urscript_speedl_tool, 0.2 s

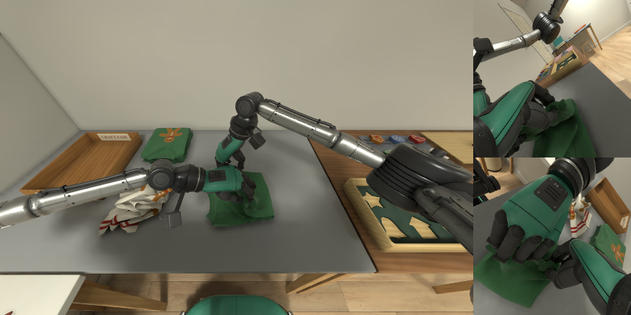R 0 390 335, 32 95 6, -93 32 -18, 8, tips 16 40 122, 21 62 125, 4 64 124, -13 61 121, -28 62 109. L 20 390 232, 43 90 7, -88 43 -17, 3, tips 15 -43 122, 21 -61 125, 4 -61 125, -13 -57 122, -28 -58 109. Base. Head 0 36. Camera 481, 0 70 71, 100 0 0

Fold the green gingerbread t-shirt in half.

speedl(in_tool([0.001, 0.019, 0.012, 0.02, 0.00, 0.00]), a=5) # right
rq_move(255) # right
set_thumb([0.000, 0.000, 0.000]) # right
set_index([0.000, 0.000, 0.000]) # right
set_middle([0.000, 0.000, 0.000]) # right
set_ring([0.000, 0.000, 0.000]) # right
set_little([0.000, 0.000, 0.000]) # right
speedl(in_tool([0.001, 0.021, 0.011, 0.00, 0.00, 0.00]), a=5) # left
rq_move(255) # left
set_thumb([0.000, 0.000, 0.000]) # left
set_index([0.000, 0.000, 0.000]) # left
set_middle([0.000, 0.000, 0.000]) # left
set_ring([0.000, 0.000, 0.000]) # left
set_little([0.000, 0.000, 0.000]) # left
set_base([0.000, 0.000, 0.00])
set_head([0.00, 0.00])
